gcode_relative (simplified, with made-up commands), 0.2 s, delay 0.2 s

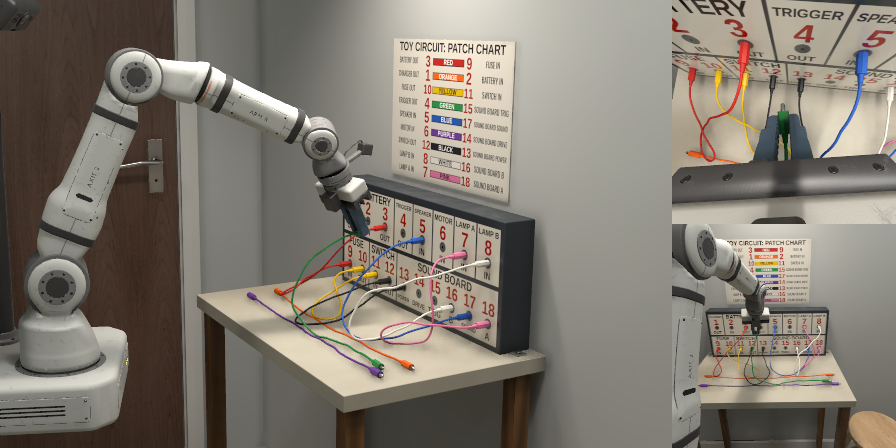R 651 137 182, 42 26 -87, 52 -85 -1, 11. Base. Camera 327 -1771 592, 14 97 -20, 99 -14 1

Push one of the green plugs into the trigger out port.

G91 G1 X15.2 Y4.1 Z-3.1 A0.0 B0.4 C-2.5 S0.0
